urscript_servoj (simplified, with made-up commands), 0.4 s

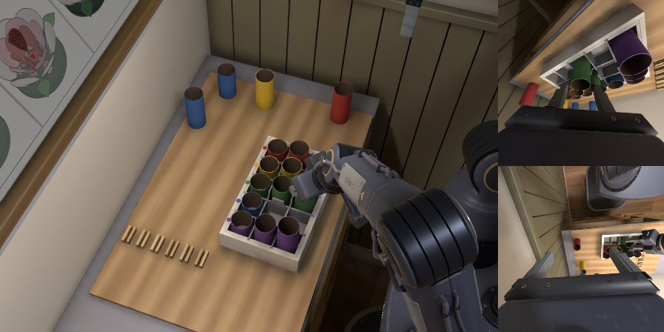R joints -13 -14 -7 86 -23 109 0, 276 -335 393, 1 1 -100, 1 100 1, 109. L joints -43 28 2 118 -41 24 35, 378 -82 135, 36 -33 -87, 68 74 0, 50. Torso joints 500. Base. Camera 235 605 1183, 21 -54 -82, -94 -34 -1
right: servoj([-0.2322, -0.2498, -0.1172, 1.4958, -0.3934, 1.9018, -0.0024])
right: rq_move(2)
left: servoj([-0.7480, 0.4926, 0.0427, 2.0521, -0.7145, 0.4134, 0.6083])
left: rq_move(139)
set_torso([0.500])
set_base([0.000, 0.000, 0.0000])

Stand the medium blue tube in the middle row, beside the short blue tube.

right: servoj([-0.1922, -0.0705, -0.2029, 1.5068, -0.3605, 1.6510, -0.0570])
right: rq_move(132)
left: servoj([-0.7311, 0.3567, 0.0842, 2.0224, -0.5537, 0.7160, 0.6104])
set_base([0.000, 0.000, -0.0001])
